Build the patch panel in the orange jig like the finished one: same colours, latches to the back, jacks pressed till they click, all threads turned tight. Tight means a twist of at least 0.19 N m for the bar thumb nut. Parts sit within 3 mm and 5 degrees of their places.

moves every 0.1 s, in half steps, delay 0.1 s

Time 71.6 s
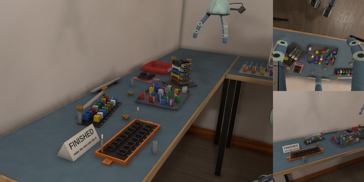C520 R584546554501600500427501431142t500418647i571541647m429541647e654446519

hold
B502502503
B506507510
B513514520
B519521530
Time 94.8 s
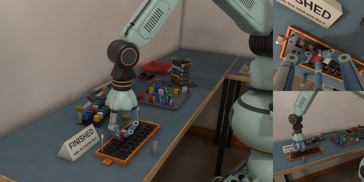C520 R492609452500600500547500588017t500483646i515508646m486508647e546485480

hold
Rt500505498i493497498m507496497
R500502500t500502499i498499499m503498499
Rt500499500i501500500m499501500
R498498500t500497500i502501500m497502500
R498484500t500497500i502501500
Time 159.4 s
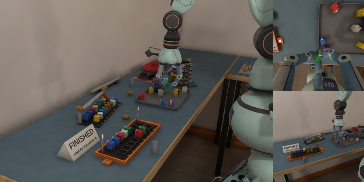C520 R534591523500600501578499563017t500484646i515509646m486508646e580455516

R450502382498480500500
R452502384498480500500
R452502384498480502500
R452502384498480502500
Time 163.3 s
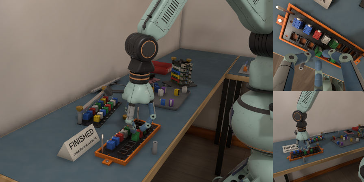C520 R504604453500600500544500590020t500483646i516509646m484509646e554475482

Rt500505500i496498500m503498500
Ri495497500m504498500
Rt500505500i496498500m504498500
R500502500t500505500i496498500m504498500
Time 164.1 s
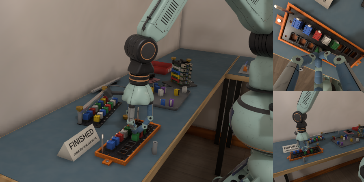C520 R504605453499600500544500590000t500493647i507504647m492504647e553476481

R500526500t500512494i487493492m513493492
R500524500t500522486i476487481m524487482
Rt500529480i468482471m531482472
Ri469482472m530483473
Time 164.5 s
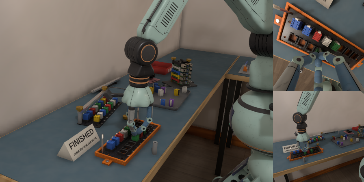C520 R504607453499600500544500590000t500493647i505503646m494503646e552477481

R502520502500500498500t500527481i470482473
Rm529483474
R504516503t500526482i470483474m529483475
R503488505500498498500t500517488i479488484m520488484
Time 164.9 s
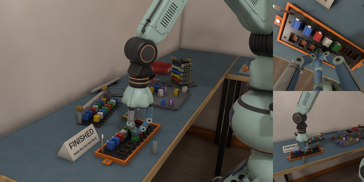C520 R504607453499600500544501590000t500494647i505503645m495503645e552477481

R505458511500496498500t500499496i498499496m502499496
R508438544500488500500t500486500i512507501m488507501
R514444583500480500500t500485500i514508501m487508501
R518468610502476500500
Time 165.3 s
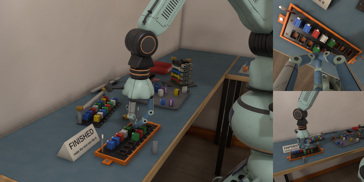C520 R505599457500600500540500592002t500490645i507503644m493504644e556472485

R521490622502474500500
R522498626502472500500
R522500626502474498500
R522500628502474498500
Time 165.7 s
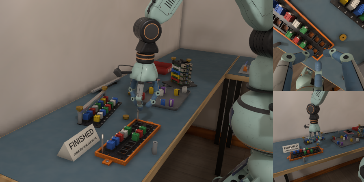C520 R509595482499600500521500598027t500478646i519510646m482510646e562465498

R520500628502472500500
R520500628502472500500
R522500626502474498500
R522500626502474500500
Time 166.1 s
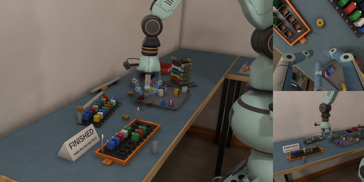C520 R514595510500600500501500600028t500478646i519511646m481511646e566462510

R522500626502472500500
R522500626502472500500
R522500626502474498500
R520500626502474498500
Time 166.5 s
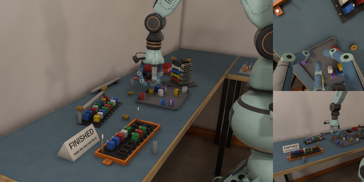C520 R519595537499600499481501598028t500478646i519511646m481511646e569462522

R520502626502472500500
R522502626502472500500
R521502622502474498500
R519512608502478498500
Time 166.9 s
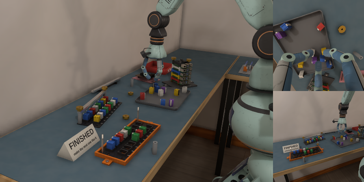C520 R524595565500600499462501592028t500478646i519511646m481511646e570466534

R513522589502480500500
R510534560502484500500
R505540533502488500500
R502526512
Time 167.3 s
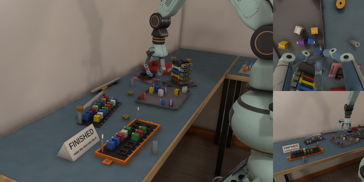C520 R527599584500600499449501586028t500478646i519511646m481511646e569472544

R499508504502498500500
R500500500
hold
R500502498
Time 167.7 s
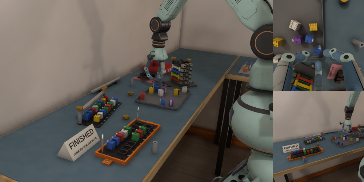C520 R528603586500600500446500584028t500478646i519511646m481511646e568474546

R500512498500504500500
R500524500
R500530500500504500500
R498530500
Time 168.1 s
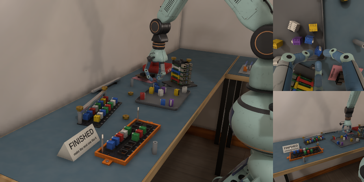C520 R528605585500600500448500585028t500478646i519511646m481511646e567475547

R500522500
R500516500t500504500i496498500m503498500
R500508500
Rt500504500i496498500m504498500
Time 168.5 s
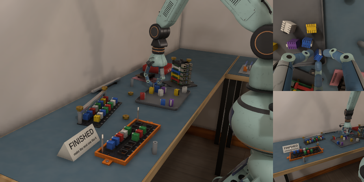C520 R528610585500600500449500586027t500478646i519510646m482510646e565478549

Rt500504500i496498500m504498500
Rt500504500i498499500m501500500
Rt500499500i499500500
Rt500502499i495497498m505497498
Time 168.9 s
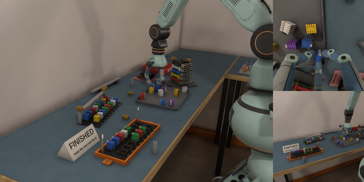C520 R528611585500600500449500586020t500483647i516509647m484509647e565478549

Rt500505497i490495495m510495495
R500496500t500507497i489494495m510494495
R500476500i490495495
R500450498m509496496
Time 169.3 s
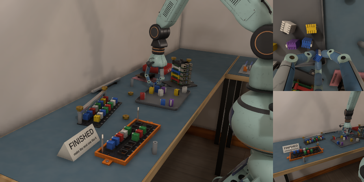C520 R528610585500600500449500586018t500483646i515508647m485508646e565478549

R498428486500504500500
R495418467500512500500
R488436430500518500500
R480464398498522500500
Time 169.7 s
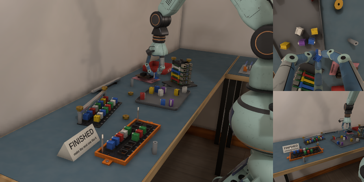C520 R527595580499600500454499589017t500483646i515508647m485508646e570469542

R477484381498524500500
R475496377498524500500
R476500375498524500500
R477502377498524500500
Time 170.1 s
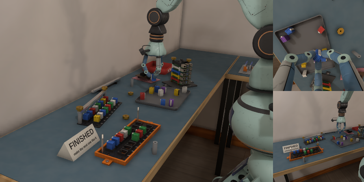C520 R522591555500600500470500595017t500483646i515508647m485508646e572463529

R477500379498524500500
R477500377498524500500
R476500375498524500500
R475500377498524500500
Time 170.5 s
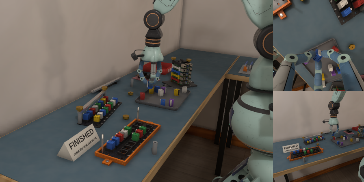C520 R517591528500600501487499599017t500483646i515508647m485508646e570461518

R475500377498526500500
R477502377498526502500
R477502377498524502500
R477500377498524500500
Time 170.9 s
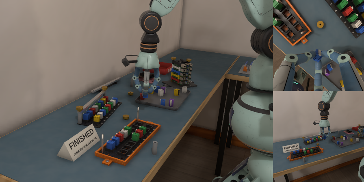C520 R512592502500600501506499600017t500483646i515508647m485508646e567461508

R475500377498524500500
R477502377498524500500
R477500377498524500500
R477500379498524502500
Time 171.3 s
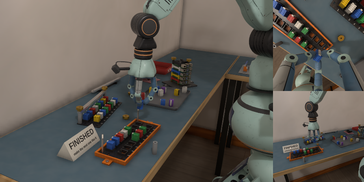C520 R507592475501600501524499597017t500483646i515508647m485508646e563465496

R477504379498524502500
R480512390498524500500
R485538421498518500500
R492562458498510500500
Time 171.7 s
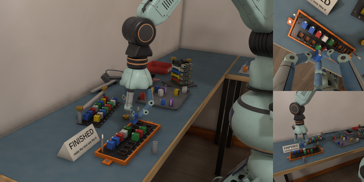C520 R502594450500600501541499591017t500483646i515508647m485508646e558471483

R498564488
R500552498498502502500
R500530500
hold
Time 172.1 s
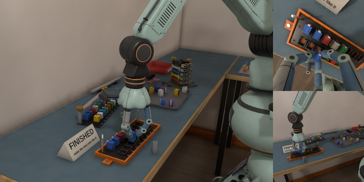C520 R502606447500600500544500590017t500483646i515508647m485508646e552479478

R500500502
hold
hold
hold
R500502500502504500500
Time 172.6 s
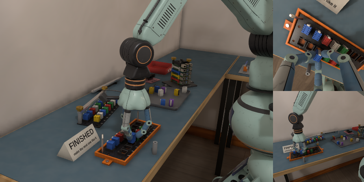C520 R502606447500600500544500590017t500483646i515508647m485508646e551479478

R500506502502506500500
R500512502
R500514500
R500514500
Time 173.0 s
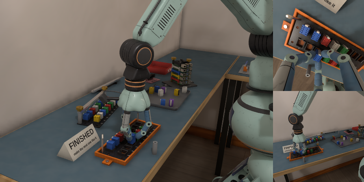C520 R502608448500600501546499589017t500483646i515508647m485508646e551480478

R500512500
R500510500
hold
hold
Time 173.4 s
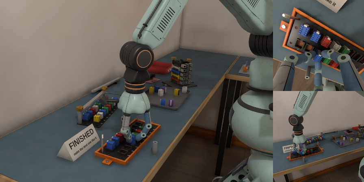C520 R502609448500600501546500589017t500484646i515508646m485508646e550481477

Rt500504499i493497497m507497497
R500504500t500501499i498499499m503499499
R500502500t500499500i501500500m499501500
R500498500t500497500i502501500m497501500
R500484500i502501500m498501500
R500470500
R500472498498498500500
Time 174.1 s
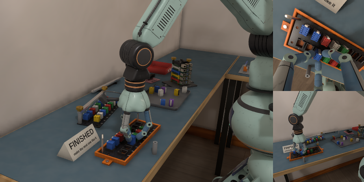C520 R501607448500600501546499589023t500481646i517509647m483509646e551480478

R501484496498494500500t500503501i495498500m504498500
R498496498i495498500
Rt500504501m504498500
R500502500t500505500i495497500m504498500
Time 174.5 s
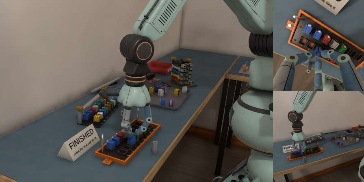C520 R501604447500600500544500590017t500483647i514508647m485508646e552478479

Rt500505500i496497500m504498500
Rt500505500i495497500m504498500
Rt500505500i495497500m504498500
R500502500t500505500i495497500m504498500
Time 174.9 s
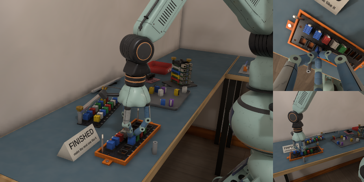C520 R502604447500600500544500590006t500489647i509505647m490506647e552478479

R500506500t500505500i495497500m504498500
R500516500t500505500m504498500
R500524500t500502499i497498499
R502528500t500506497i493496497m506497497
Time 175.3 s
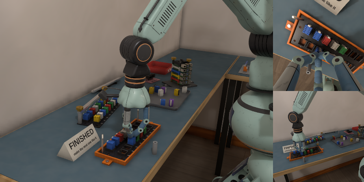C520 R501605447499600500544500590000t500492648i506503647m492504647e552478478

R500530500m506497497
R500524500
Rt500515492i483490489m516491490
Rt500524485i473484478m527485479
Rt500529480i468481470m532483472
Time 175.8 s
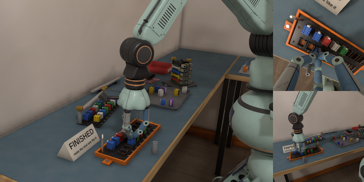C520 R501606447499600500544500590000t500492648i505503647m493503646e551480478

R504518501t500528481i469482472m530484473
R504490501t500518487i478487481m521489482
R507460509t500500496i498499495m503500495
R512440542t500486499i513507500m489508500
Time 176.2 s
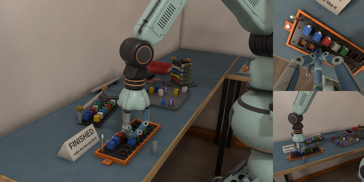C520 R501606447500600500544500590000t500493647i504503646m494502646e552479478

R521442580t500485500i514508501m487509501
R527466605m489507503
R531488618t500495501
R533500622
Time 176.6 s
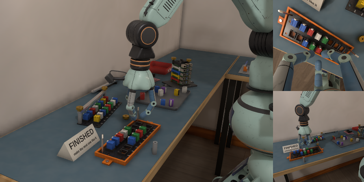C520 R505595462500600499544501590023t500479646i516509646m483510646e559469488

R533500624
R535500624
R535500624502502498500
R533500622
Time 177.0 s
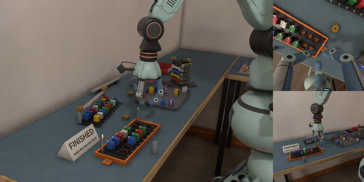C520 R513595489500600499544501590027t500478647i519511646m482510647e564463501

R533500622
R531500622502500500500
R533500622
R533500624
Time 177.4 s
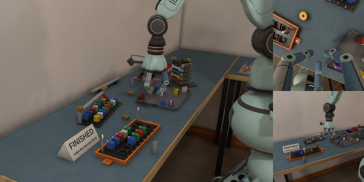C520 R520595515500600499544501590027t500478647i519511646m482510647e569460513

R532500626
R533502624
R531504620504502501500
R528512603
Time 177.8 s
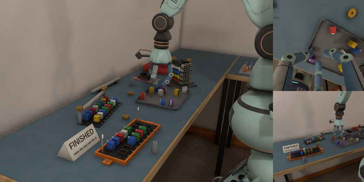C520 R528595542500600499545501589027t500478647i519511646m481510647e573460523

R522522588502500498500
R514534559
R508540531
R502526512
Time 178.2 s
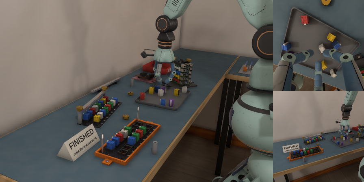C520 R533600560500600499545501589027t500478647i519511646m481510647e572464533

hold
R500500500
hold
R500502500
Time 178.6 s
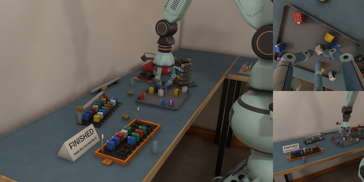C520 R533603562500600500545500589027t500478647i519511646m481510647e570466535

R500512500
R500524500500498500500
R500530500
R500530500
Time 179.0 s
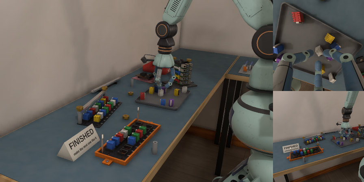C520 R533605562500600500545500590027t500478647i519511646m481510647e569468536

R500524500
R500516500t500505500i496498500m504498500
hold
Rt500505500i496498500m505498500
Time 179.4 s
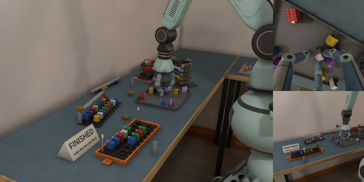C520 R533611562500600500544500590026t500479647i518510647m482510647e566471538

R500500500t500505500i496497500m505497500
Rt500502499i497498499m503498499
Rt500505497i493496496m507496496
R500498500t500507496i490494494m510494494
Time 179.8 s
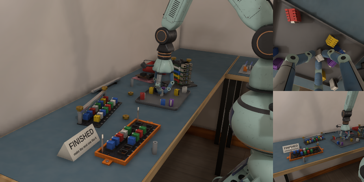C520 R533611562500600500544500590019t500483647i515509647m485509647e566471538

R500476500
R501450496500498500500i491495495
R496428485500488500500m509495495
R490420468500474500500
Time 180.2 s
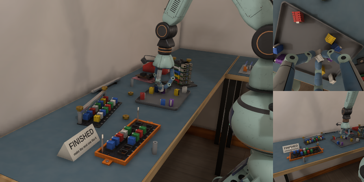C520 R533604561500600500543500590017t500483646i515508646m486508646e569468536

R481436435500458500500
R472462401500448500500
R466482386500444500500
R467496382500446500500
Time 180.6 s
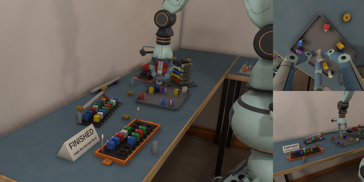C520 R528592545500600501511499599017t500483646i515508646m486508646e575459525

R467502382498444500500
R465502378498442500500
R465500380498444500500
R467502380498444500500
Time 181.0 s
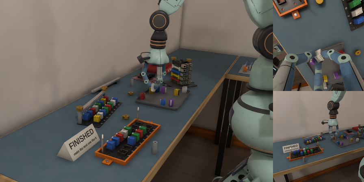C520 R521591520500600501469499595017t500483646i515508646m486508646e573459515

R467502380498444500500
R465502380498444500500
R465502380498442500500
R465502380498442500500
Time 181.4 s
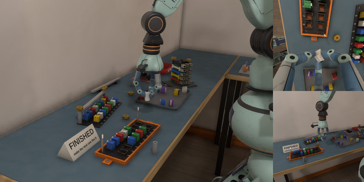C520 R514591494500600501433500574017t500483646i515508646m486508646e568461505

R467500380498444500500
R467500380498444500500
R467502380498444500500
R466502384498444500500
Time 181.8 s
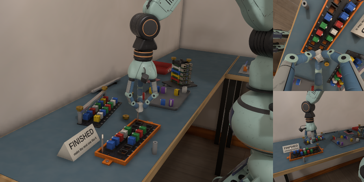C520 R506591468501600501408500539017t500483646i515508646m486508646e562465493

R466504384498444502500
R469514390498448502500
R479540424498460500500
R489562462500476500500
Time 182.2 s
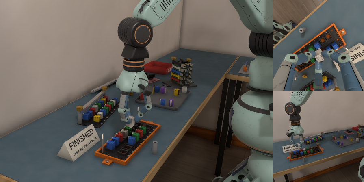C520 R500594444500600501400500501017t500483646i515508646m486508646e556473480

R494566487500488502500
R498550498
R500528500
R500508500
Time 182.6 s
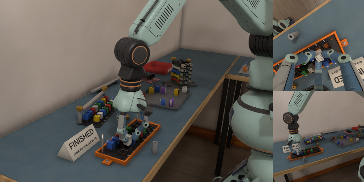C520 R499606441500600501400500492017t500483646i515508646m486508646e551482475

hold
hold
R502504502
R501508504500498500500
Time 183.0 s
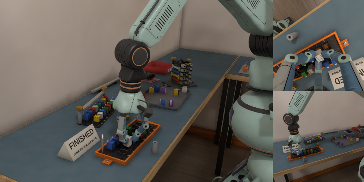C520 R499606441500600501400500493017t500483646i515508646m486508646e550482475

R500512502
R500514500
R500514500
R500512502
